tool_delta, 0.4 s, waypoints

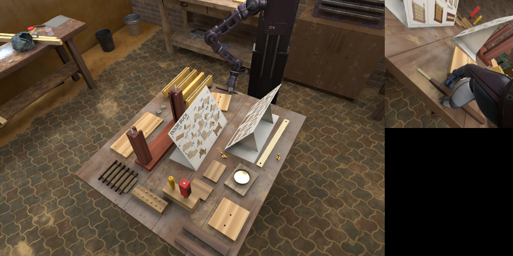R 199 1226 1356, 0 100 0, -48 0 -88, 28, tips 12 19 105, 20 60 105, 5 59 105, -9 34 56, -18 33 50. Base. Camera 1232, -6 77 64, 100 8 0

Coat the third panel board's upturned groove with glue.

R500500500500500501496t500505500i500494500m500495500r500500500l500500500
